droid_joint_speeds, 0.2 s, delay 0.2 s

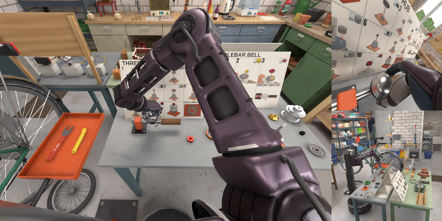R joints 116 14 -142 99 94 -77 153, 496 -157 100, -1 0 -100, 18 -98 0, 51, tips 9 8 104, 20 71 105, 6 71 105, -9 36 47, -18 35 43. Torso joints 681. Base. Head -27 47. Camera 122 -38 552, 61 -31 -73, -45 -89 0

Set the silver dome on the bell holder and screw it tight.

[0.01, 0.01, 0.00, 0.02, -0.03, 0.01, -0.01, 0.56, -0.008, -0.023, 0.006, 0.000, 0.011, 0.002, 0.000, 0.012, 0.002, 0.000, 0.000, 0.000, 0.000, 0.000, 0.000, 0.000, 0.000, 0.000, 0.00, 0.00, 0.00]
